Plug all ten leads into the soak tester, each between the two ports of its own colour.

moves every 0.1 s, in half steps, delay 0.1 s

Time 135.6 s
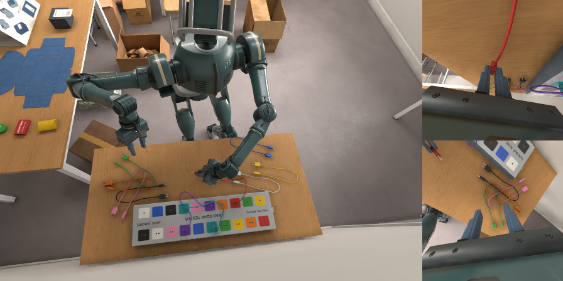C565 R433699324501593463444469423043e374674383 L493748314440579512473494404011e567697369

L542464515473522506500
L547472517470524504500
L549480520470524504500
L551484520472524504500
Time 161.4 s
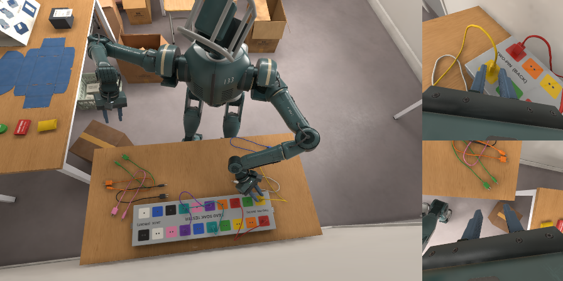C565 R402699358482593467413469461043e380673439 L564743284558560445431499428025e599679330

L468466531510502506500
L470466531521502510500
L473468535529504512500e507468505
L478468540532506516500e512454510
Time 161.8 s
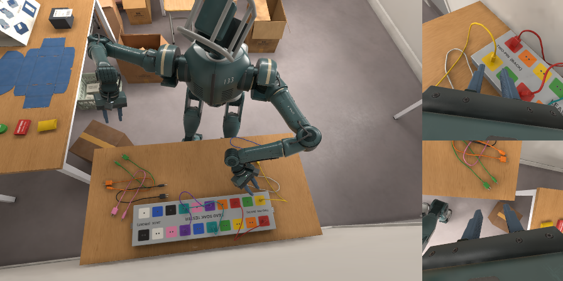C565 R402699358482593467413469461043e380673439 L557736291553569450430503429032e598676330

L485470544532506516500e521460514
L498476547534508517500e535476521
L513486548534508517500
L521494551532508518500
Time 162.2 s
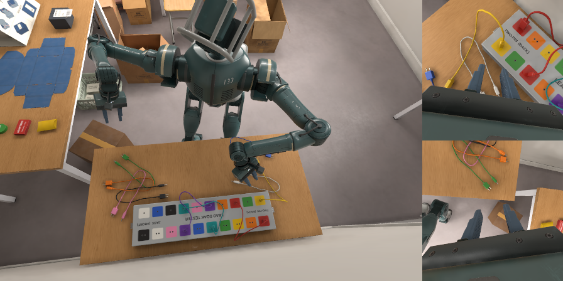C565 R402699358482593467413469461043e380674439 L555730301541585467424511435032e603668333

L525500550533508520500
L527502549531508520500
L527506549531508520500
L527510549531508520500
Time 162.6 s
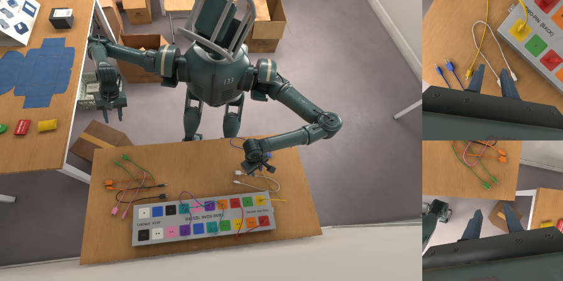C565 R402699358482593467413469461043e380674439 L560730312526595486419514444032e616669341

L527512549531510520500
L527514547531510520500
L526518545529510522500
L523526542529508522500
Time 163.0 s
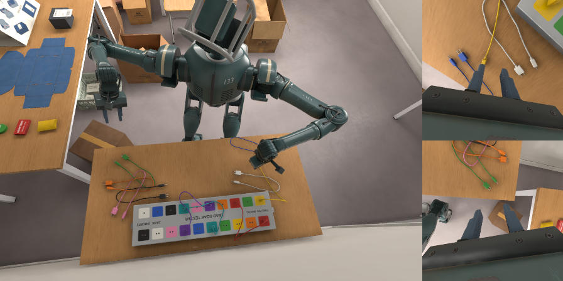C565 R402699358482593467413469461043e380674439 L566732322511599507412513453032e626673350

L521534539527508523500
L515540530527510523500
L510542518528510525500
L506536507525508521500
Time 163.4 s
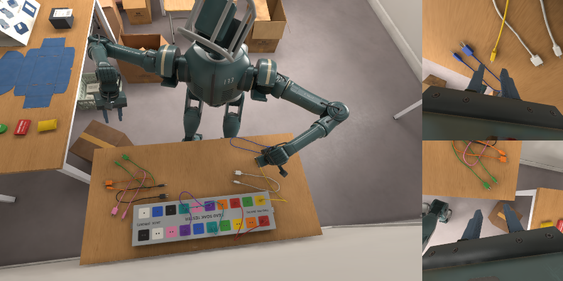C565 R402699358482593467413469461043e380674439 L570739329497597525408507461032e633678359

L503524503518506517500
L500512502511504512500
L500506500
hold
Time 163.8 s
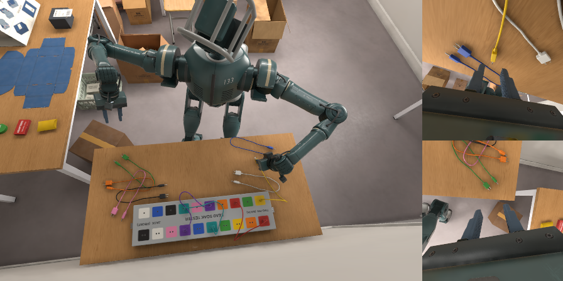C565 R402699358482593467413469461043e380674439 L571745330485591540406500466032e633681359

L500500500
hold
L500504500504500499500
L498510502509498502500
L497520507517498504500
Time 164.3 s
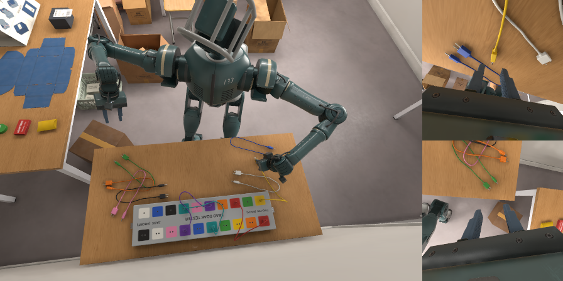C565 R402699358482593467413469461043e380674439 L571745330485590541406500466032e633681358

L498530509526498507500
L497536507528498508500
L497536505531496510500
L499532504528496508500
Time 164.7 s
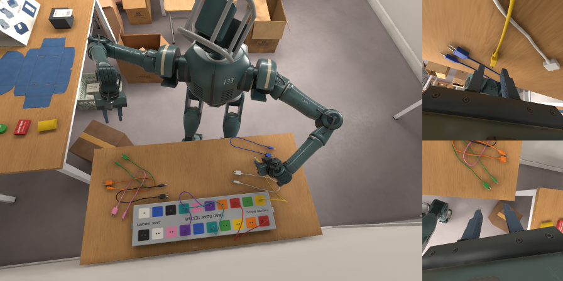C565 R402699358482593467413469461043e380674439 L570752332480579557406502465032e630684354

L500528502520498506500
L500520500511500504500
L500512500506500501500
L500506500
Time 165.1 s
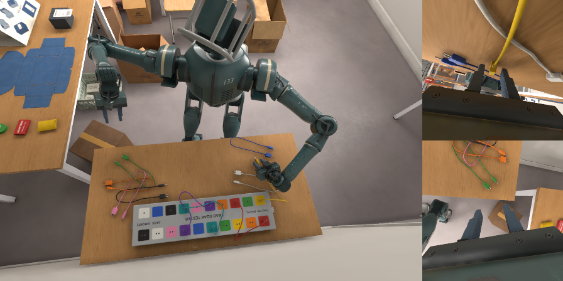C565 R402699358482593467413469461043e380674439 L570757332476570567407503464032e626689350

hold
L500500500498500500468
hold
hold
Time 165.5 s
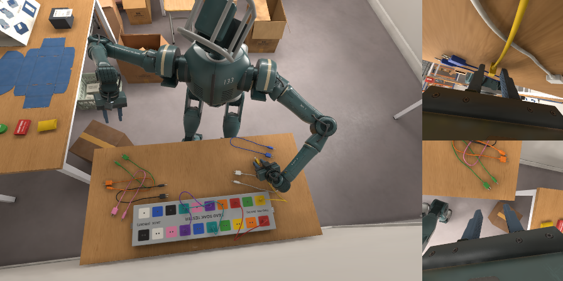C565 R402699358482593467413469461043e380674439 L570758332476570567407503464026e625689350

hold
hold
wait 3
L500492500
L500482500
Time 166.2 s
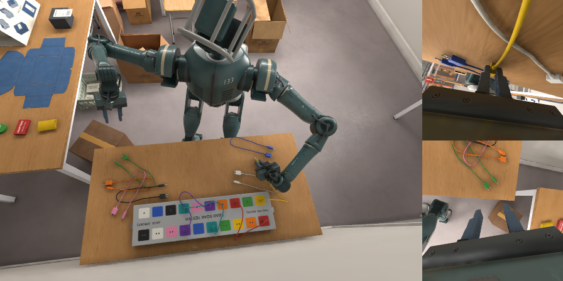C565 R402699358482593467413469461043e380674439 L570758332476570567407503464011e625689350

L498468498497502505500
L497456495492506512500
L493454487486512519500
L489456480481514525500
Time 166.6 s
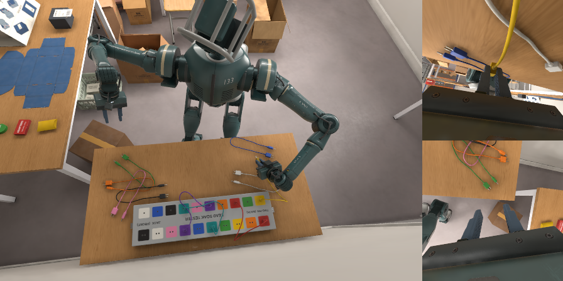C565 R402699358482593467413469461043e380674439 L570751332474571566406498466011e627687352

L486460474479516527500
L485464470479516527500
L483468467479516527500
L480470465479516525500
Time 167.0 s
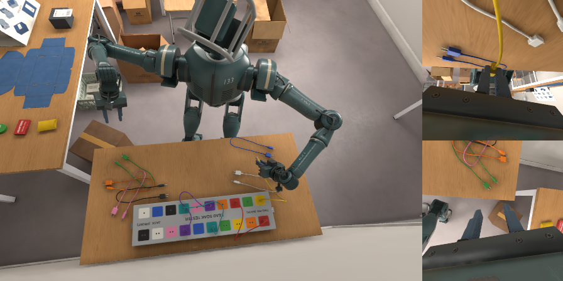C565 R402699358482593467413469461043e380674439 L567742327468575558405476479011e629685353

L480474463477516525500
L479476460476516524500e494488491
L479480460476516524500
L479480460476516524500
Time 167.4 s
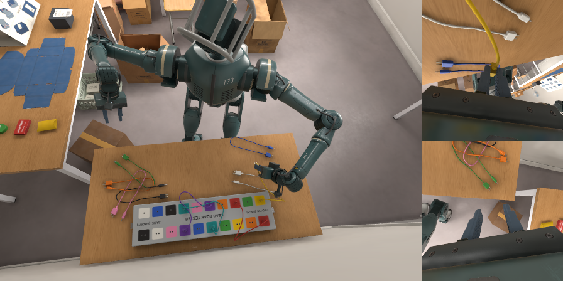C565 R402699358482593467413469461043e380674439 L563736318460577549410456496011e628683352

L479482460474516522500
L479482460474516522500
L479484458474516522500
L477486458474516520500
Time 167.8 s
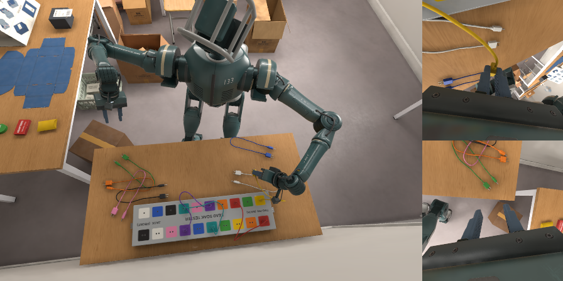C565 R402699358482593467413469461043e380674439 L559733311453578541418444514011e626683350

L477488458473516518500
L479486458473516518500
L479488458471518518500
L477490458471516518500
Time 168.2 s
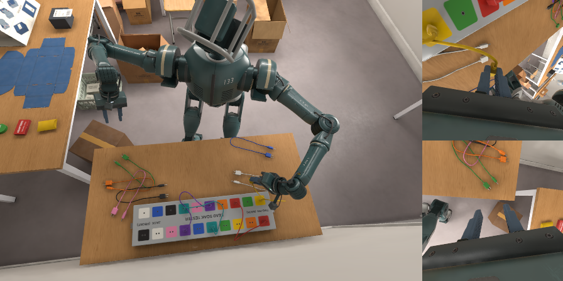C565 R402699358482593467413469461043e380674439 L553729300445578531432437538011e623684347

L476492456471516518500
L476492456471516517500
L476494456471516517500
L477496458470516515500
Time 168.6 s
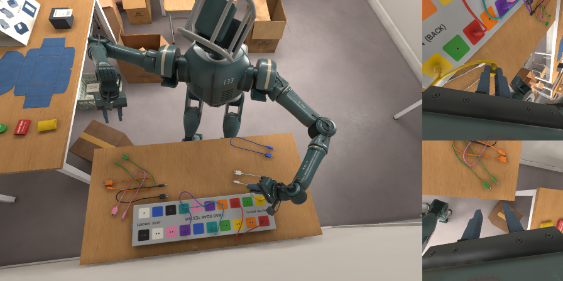C565 R402699358482593467413469461043e380674439 L548727291438576521447440560011e620685344

L477498458468516515500
L476498456468514515500
L476498456468514513500
L476500456468514513500
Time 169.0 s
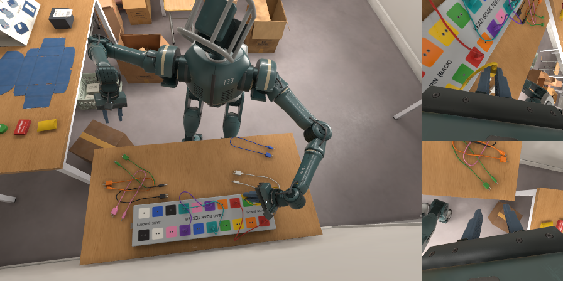C565 R402699358482593467413469461043e380674439 L543726281432572512462451578011e616688341

L474504456468514513500
L477508458468514511500
L479516460468514511500
L482524463468514511500
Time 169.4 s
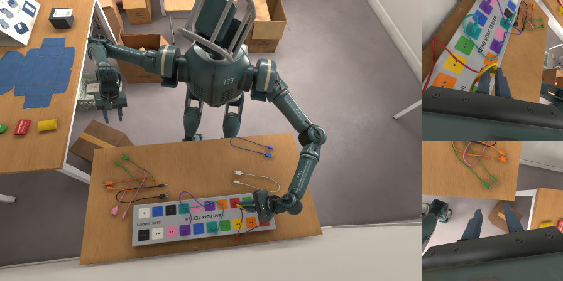C565 R402699358482593467413469461043e380674439 L538727272426568503475469592011e611691338

L487534468467512509500
L491538475467512509500
L495538485473510508500
L498534490478506505500
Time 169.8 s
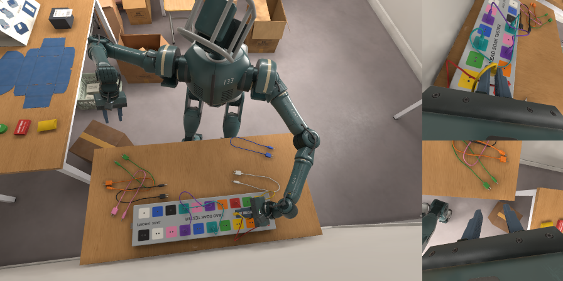C565 R402699358482593467413469461043e380674439 L535734265421562495486491599011e608697337

L499524494
L500514498
L500506500500500500500
hold
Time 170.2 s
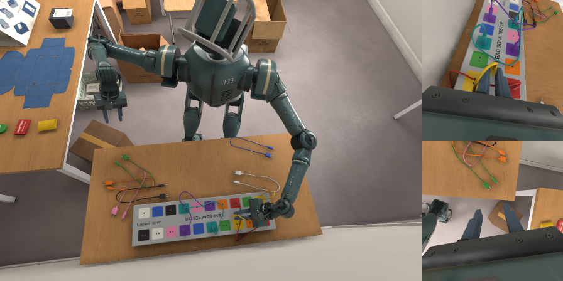C565 R402699358482593467413469461043e380674439 L534739263420559491489500599011e607701338

hold
hold
L502504481502500489500
L503506465502500479500
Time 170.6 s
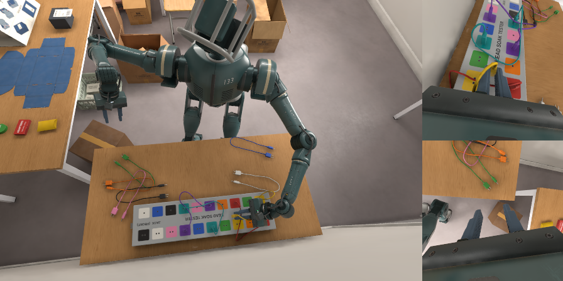C565 R402699358482593467413469461043e380674439 L534740263421560491489500599011e607701338

L505506464503500475500
L514504470503500475500
L521502481501500485500
L521500491
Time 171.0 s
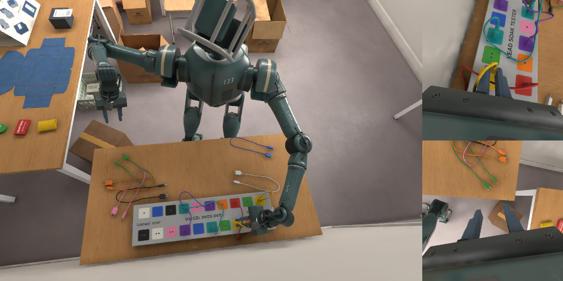C565 R402699358482593467413469461043e380674439 L536741256432573493489500599011e598696332

L518500498
L510500500500500500500
L504504499
L500506500
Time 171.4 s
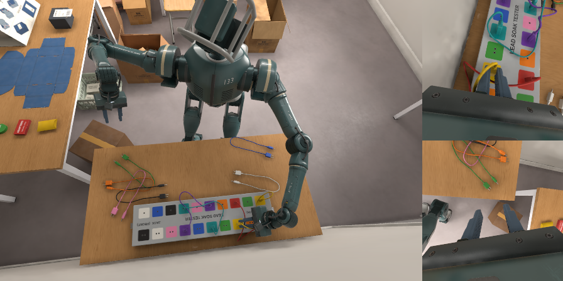C565 R402699358482593467413469461043e380674439 L540741255432573492489500599011e598695331

L500510500
L500514500
L500518500
L500524500
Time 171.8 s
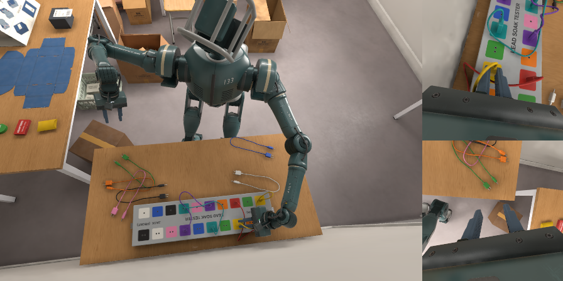C565 R402699358482593467413469461043e380674439 L539743256432573493489500599011e598696331

L502520500
hold
hold
L502524500
L502534500
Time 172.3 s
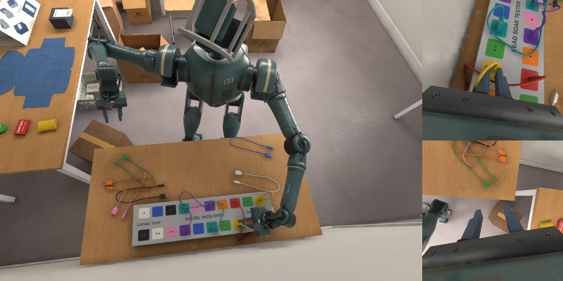C565 R402699358482593467413469461043e380674439 L539744256432573493489500599011e597697331

L502538500
L502536500
hold
hold
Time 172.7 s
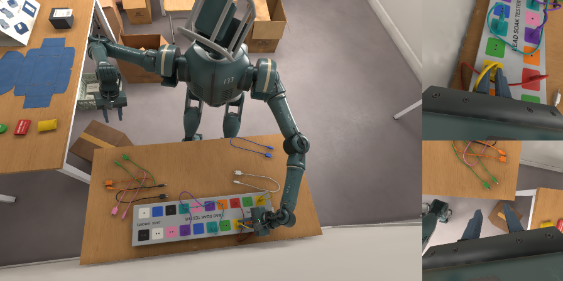C565 R402699359482593467413469461043e380674439 L539746256431572492489500599011e597698332

hold
L502534498
L502522498
L502508498e502488498
L502500498
L502496498
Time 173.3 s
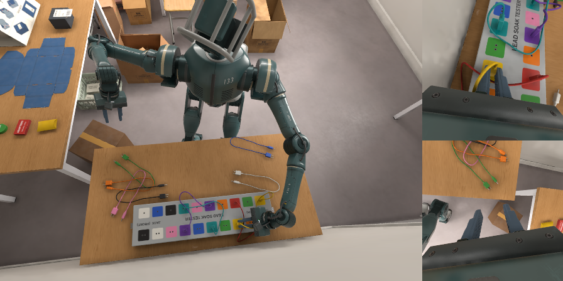C565 R402699358482593467413469461043e380674439 L539746256431572493489500599011e597698331

hold
hold
R513504493504498501490 L502496498500500498514
R527508482506496501500 L504494499
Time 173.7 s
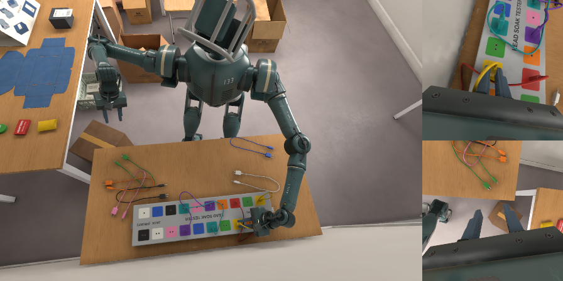C565 R402699358482593467413469461043e380674439 L539746256432573493489500599011e597697331

R552516464511494502500 L510486500
R573522451515492503500 L521476504500498500521
R584526445517492502500 L544454503501494496500
R588528444516492501500e518520349 L563434507502492491500
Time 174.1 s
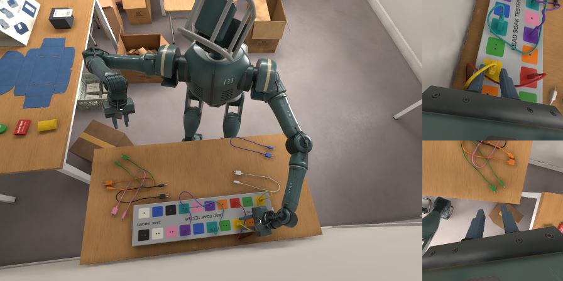C565 R412702351482595474416472454033e377679418 L542743256433574492489500599033e599695332

R590528444516492501500e532494364 L572426521503486485500
R590524442517490502500e539478377 L573430535504482481500
R590526442515490501500 L567442555506480478500
R590528444515490501500 L561454573506480478500
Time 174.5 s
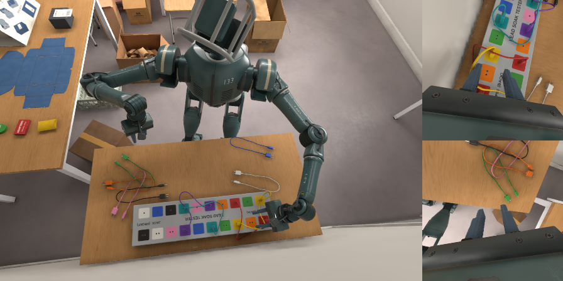C565 R431708339482597486419477446033e383679387 L556728260442580488479500598042e613686338

R590528444516490501500 L557462584504480479500
R590526442516490499500 L556464588502478481500
R588526444516490499500e568392438 L554466589502478481500e538488543
R588528444516490499500e574386445 L552466589500478482500e551486573
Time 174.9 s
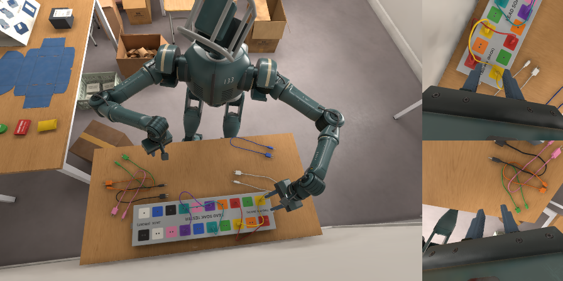C565 R451714326482598496423484438033e398681364 L569719277458589481463502593042e629679353

R589526438514492499500 L554466591498478482500
R590526442516492499500 L554468591498478482500
R579524450516490497500e591498450 L552466589498478482500
R568520457516490497500e582494464 L554464589498478482500
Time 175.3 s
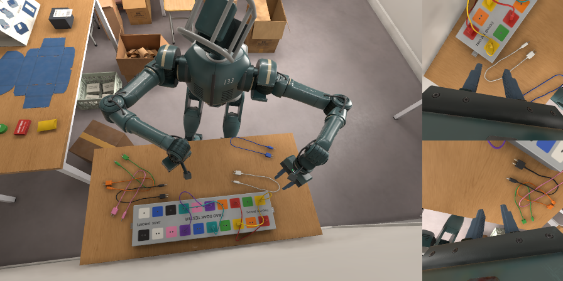C565 R470720314481598508428492432033e417667351 L581711297474593474449510585042e639677370

R549514469512492497500e564504474 L554466589498478482500
R531510481508494498500e540508485 L552468587496478482500
R512504491503496497500 L548470580494476481500
L541472567494478483500
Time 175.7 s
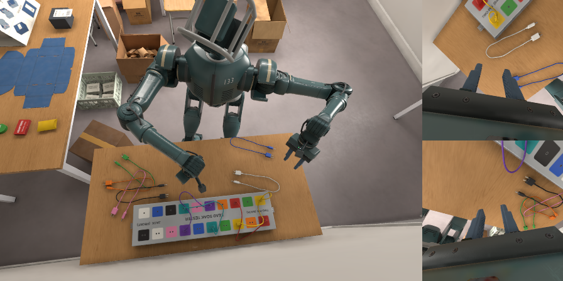C565 R481723307481597516432499427033e432667345 L592704316492594468437520575042e644678387

L529480547495482487500
L518488529496488491500
L509496512499494494500
hold
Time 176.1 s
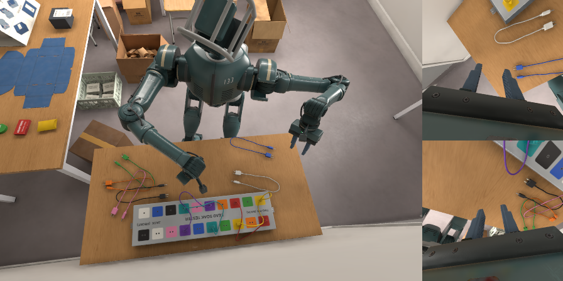C565 R481723307482597516432500426033e432668345 L599700327506593463429530564042e645679396

L500500500
L500500500500500500500
B500500501
L500500500 B500500508
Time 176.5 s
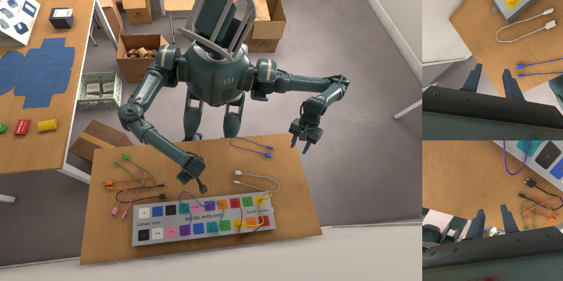C565 R481723307482597516432500426033e432668345 L599700327507593463429531563042e645679396

B500500520
B500500535
B501500548
B501500559
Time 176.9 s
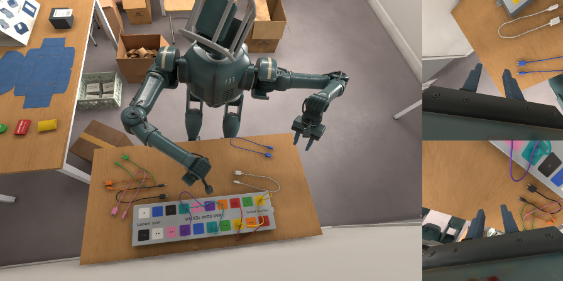C565 R488723305482597515437500423033e437668340 L604699333509593463426531559042e646679403

B501500566
B501500571
B501501573
B500501572
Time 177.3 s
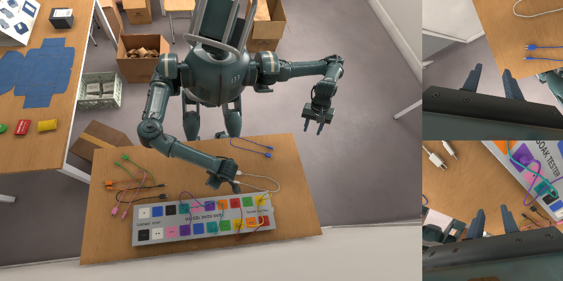C565 R511723302479597511453500412033e454668327 L620699352516593466415531544042e647679429

B500500566
B501500559
B501500548
B500500536
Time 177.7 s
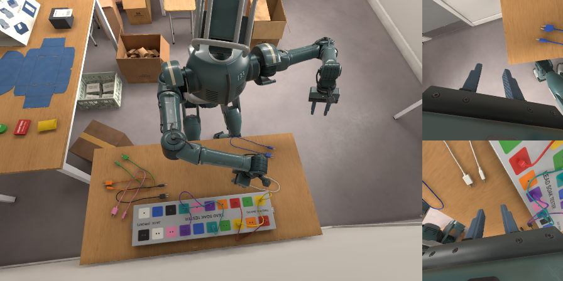C565 R535723304477597506472500404033e475668316 L632699375523593470408531525042e643679456

B500500523
hold
hold
hold
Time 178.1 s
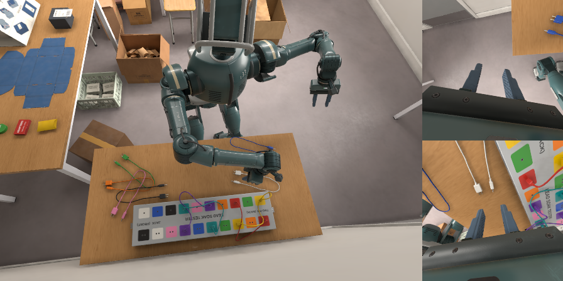C565 R544723306477597505479500402033e483668314 L636699384525593472407531518042e640679466

hold
hold
R500502500
R500512500
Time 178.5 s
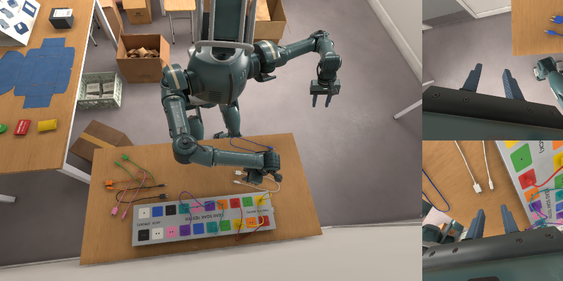C565 R544723306477597505479500402033e483668314 L636700383525593472407531519042e640679465

R500530500
R498556500
R498578500500502500500
R498584500
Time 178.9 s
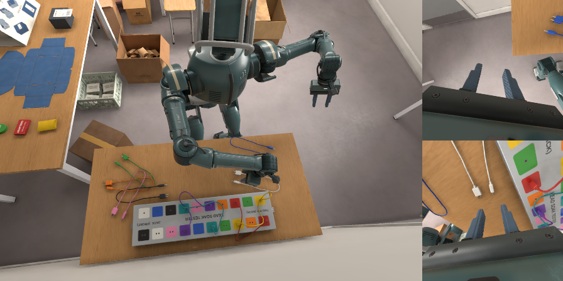C565 R544732306477597505479500402033e483671313 L636700384525593472407531519042e640679465

R498574500
R498552500
R500532500
R502514500
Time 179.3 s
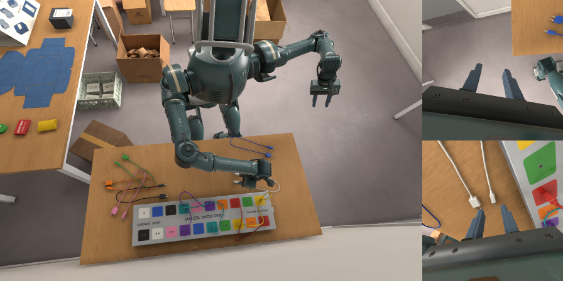C565 R543746306477597505478500402033e483679313 L635699384525593472407531519042e640679465

R500504500
hold
hold
R498508500502500508500
R494518501503500516500
